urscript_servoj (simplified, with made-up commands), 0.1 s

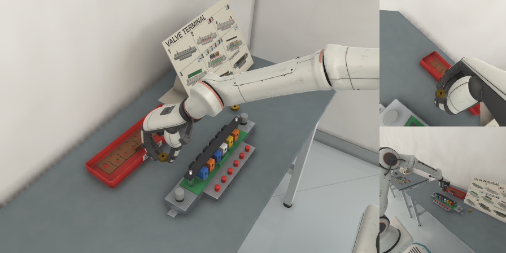R joints -4 23 98 -5 24 -8, 740 74 908, 1 0 -100, 100 9 1, 21, tips 22 45 177, 34 87 178, 9 86 178, -14 58 84, -30 58 76. Torso joints 449. Base. Camera 306 631 1695, 38 -61 -69, -86 -51 -1
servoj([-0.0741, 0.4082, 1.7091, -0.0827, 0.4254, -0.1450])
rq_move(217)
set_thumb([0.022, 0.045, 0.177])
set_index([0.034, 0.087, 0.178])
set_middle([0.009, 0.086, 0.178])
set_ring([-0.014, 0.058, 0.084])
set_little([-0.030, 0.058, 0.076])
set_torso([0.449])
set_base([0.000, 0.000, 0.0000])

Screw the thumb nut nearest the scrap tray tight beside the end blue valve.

servoj([-0.0406, 0.3849, 1.6693, 0.1284, 0.5368, -0.5321])
rq_move(244)
set_thumb([0.022, 0.058, 0.173])
set_index([0.033, 0.080, 0.176])
set_middle([0.008, 0.079, 0.175])
set_ring([-0.014, 0.058, 0.082])
set_little([-0.030, 0.059, 0.073])
set_base([0.000, 0.000, 0.0001])
